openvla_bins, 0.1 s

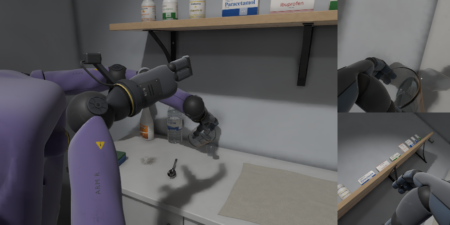R -12 -92 512, 9 -35 93, 97 -18 -16, 83, tips 17 -11 104, 26 92 107, 7 92 107. L 136 74 950, -17 67 72, -77 37 -52, 71, tips 16 4 106, 26 -83 107, 7 -83 107. Camera 1237, -2 -96 -29

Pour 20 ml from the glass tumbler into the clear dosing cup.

128 128 128 128 128 128 255 128 128 128 128 128 128 128 128 128 128 128 128 129 128 130 175 128 128 128 128 128 128 128 128 128
